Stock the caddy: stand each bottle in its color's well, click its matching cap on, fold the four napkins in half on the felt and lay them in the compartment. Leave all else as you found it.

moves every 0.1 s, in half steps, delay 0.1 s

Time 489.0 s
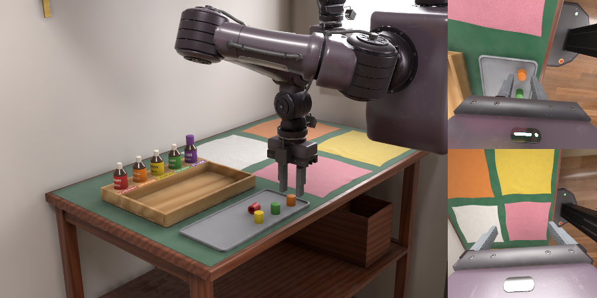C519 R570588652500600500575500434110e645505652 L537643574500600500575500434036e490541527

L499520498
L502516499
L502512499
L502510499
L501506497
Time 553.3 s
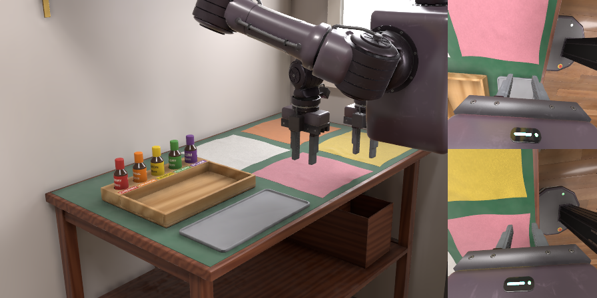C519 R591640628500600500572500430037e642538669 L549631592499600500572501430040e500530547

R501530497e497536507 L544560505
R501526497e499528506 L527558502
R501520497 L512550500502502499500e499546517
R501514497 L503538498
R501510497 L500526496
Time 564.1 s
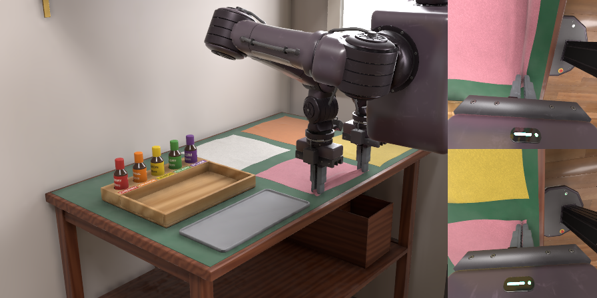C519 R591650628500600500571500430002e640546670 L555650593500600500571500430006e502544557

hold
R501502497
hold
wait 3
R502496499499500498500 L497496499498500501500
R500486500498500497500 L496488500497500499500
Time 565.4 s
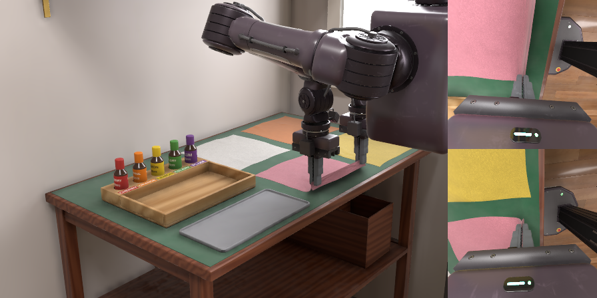C519 R589643630504600497571495430002e641542670 L553643595503600497571496430002e501540554

R482472516497500495500 L484474515495500496500
R480476517497500495500 L480478517495500496500
R479478518497500495500 L479482518497500495500
R477482519497500495500 L477484519497500495500
R477486519495500496500 L477486519
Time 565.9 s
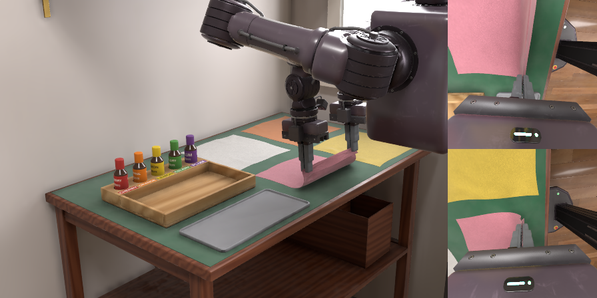C519 R583636635508599493571489430002e639539669 L548637600507599492571489430002e501538552

R476488522495500496500 L478488521496500498500
R476492522498500497500 L476492522495500496500e508492509
R476496522498500497500 L475496521497500495500
R475498523497500495500e470492498 L475498521498500497500
R473500522497500495500e467492497 L476500522496500498500
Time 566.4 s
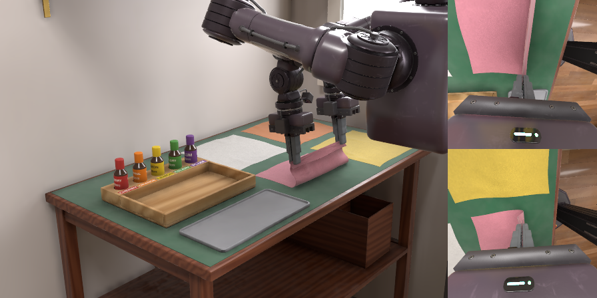C519 R577634642512599489570484431002e633537669 L541635607511599489570484431002e502536554

R473502522498500497500 L476502522496500498500
R476506522496500498500 L477506519497500495500
R478510521496500498500 L477510519497498495500
R477514519497500495500 L477512519496498498500
R477516519497500495500 L479514518496500498500
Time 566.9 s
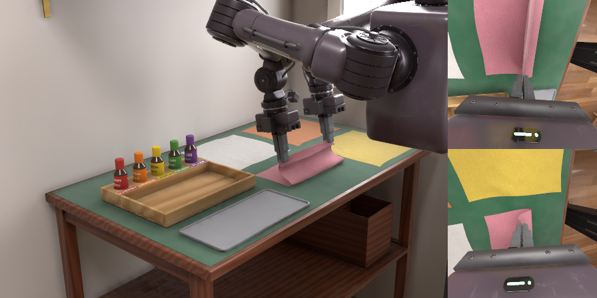C519 R569636649515598485570478432002e625538668 L534637614515598485570479432002e505538559

R480520517495500496500 L480518517497500495500
R482522516496500498500 L484522515497500495500
R485526514498500497500 L484526512497500495500
R488528510497500495500 L488526510497500495500
R492528505495500496500 L492526505496500498500
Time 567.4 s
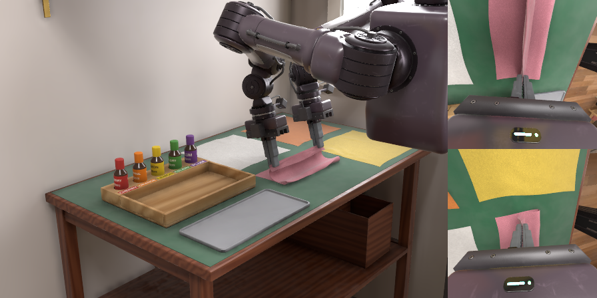C519 R564643654520596481569473433002e616542667 L529643619519596481569473433002e509544565

R495522503498500497500 L495520503496500498500
R498516501499500498500 L497516499
R499510498 L499510498499500498500
hold
R499500498500500500500
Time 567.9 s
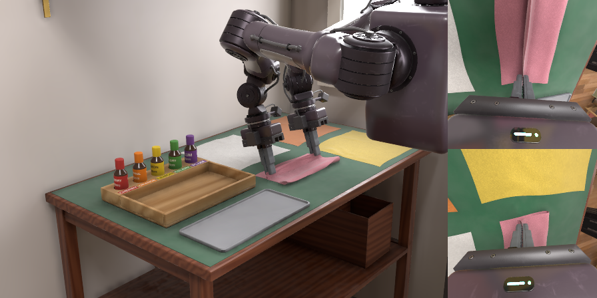C519 R563648655522595479568469433002e613545666 L528648620521595478568469433002e512547567

hold
R501498497
L500502496
hold
hold
R498498501499500498510 L498502497500500500510
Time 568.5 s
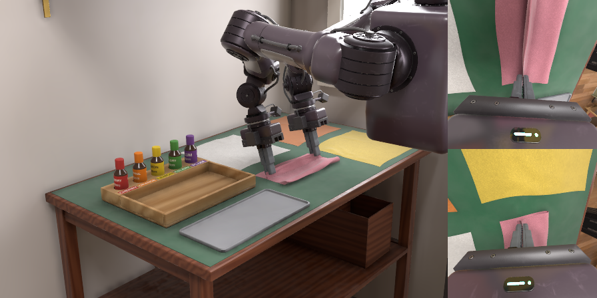C519 R563648655522595478568469433002e613545666 L528648620521595478568470433002e512547567

R495498503499500498522 L496502500500500500522
R493500504 L493502504
R492500505 L492500505
R495498503
hold
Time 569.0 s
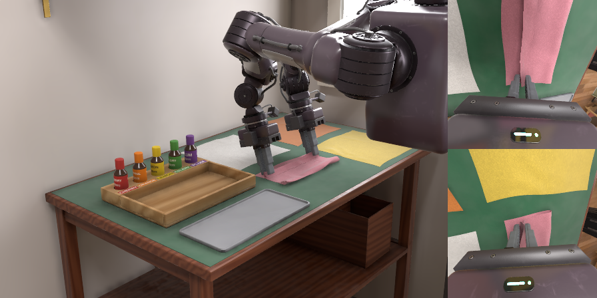C519 R561648657523595478568468434024e610545665 L526648622521595478568469433024e513548569

hold
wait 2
L501498497
R501492497 L501492497
R501482497 L499482498
R499472498503500501503 L499470498501500502503
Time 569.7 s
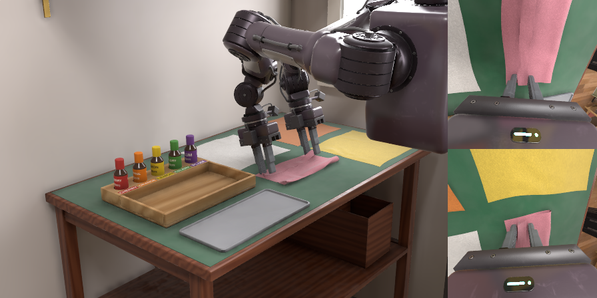C519 R561646657523595478568468434024e611544665 L526646622521595478568470433024e513547568

R501462497504500502500 L502462496503500501500
R509466492506500506507 L509466487506500506507
R523480481513500513500 L522480474513500513500e471474466
R532490472519500519512 L532492468518500517505
R533494470520500520500 L535496466519500519500
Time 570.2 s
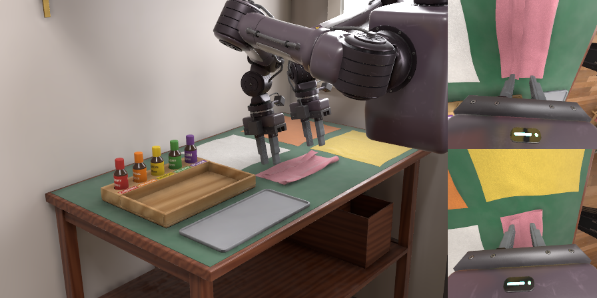C519 R565640654513598488570482431036e623540668 L530640618513598487570482431036e506540560

R531502471517500520504 L533502470518500517504
R528512473516500518500e543500504 L529510472517500515500
R520520480513502513500e525504503 L522520479512500511500
R510526489 L511526488506500506500
R502528496 L504528495
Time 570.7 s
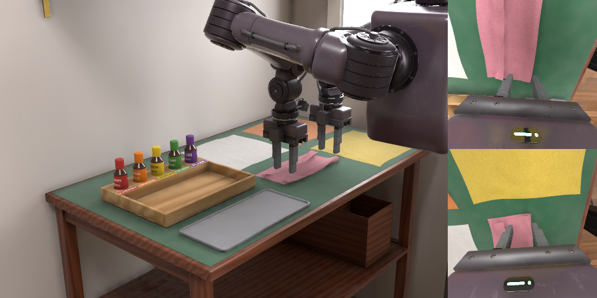C519 R572644649500600501571501429040e634541669 L537644612500600500571500430040e503540556

R499520498 L499522498
R501512497 L499512498
hold
hold
hold
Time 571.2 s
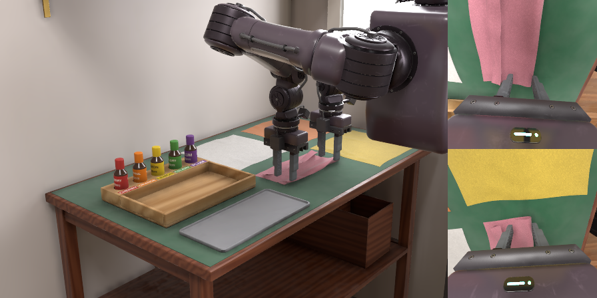C519 R571647649500600500571500429040e633543670 L537647612500600500571500430040e503542557

hold
hold
R499502498 L499504498
R498508501 L497512499
R497506502 L497516499
L497510499
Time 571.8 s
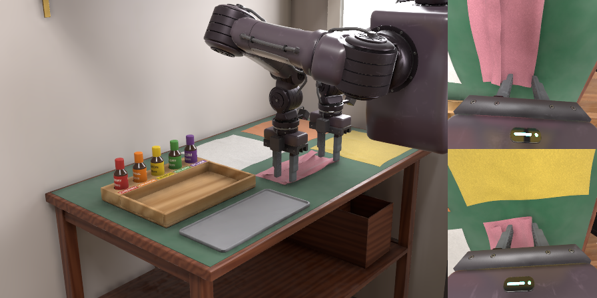C519 R571648649500600500571500429040e632543670 L537649613500600500571500430040e503544557

L499506498
L501506497
R501500497
R499502498
R499502498 L501504497
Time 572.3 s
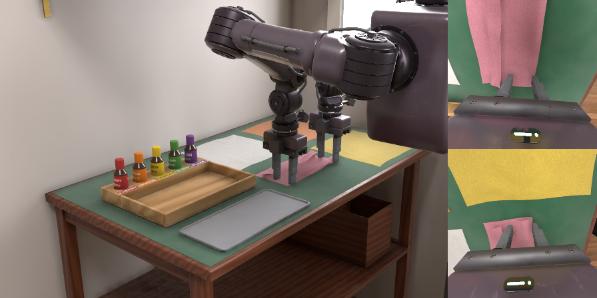C519 R571649649500600500571500429040e632543670 L536650613500600500571500430040e503544557

hold
R502500499500500500495 L501504497500500500495
hold
R499500498
R499500498
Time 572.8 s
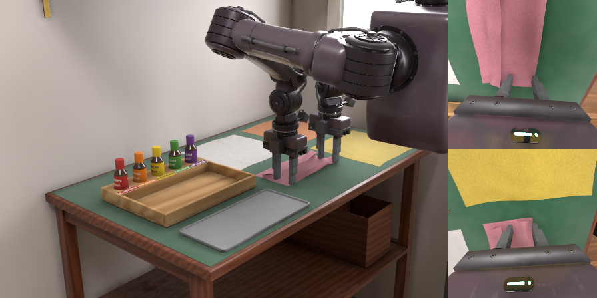C519 R571649649500600500571500429035e632544670 L536650613499600500571501430036e503544557

hold
R501500497
R501500497500500500495 L502504496501500497495
hold
R499500498 L502504496500502500500
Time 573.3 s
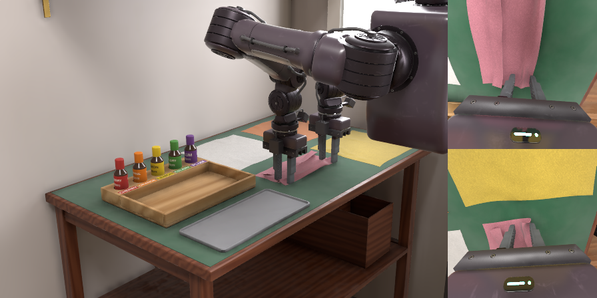C519 R571650649500600500571500429030e632544670 L536650613500600500571500430031e503544557

R499502498
hold
hold
R501500497500500500495 L501504497499500498494
hold
R499502498
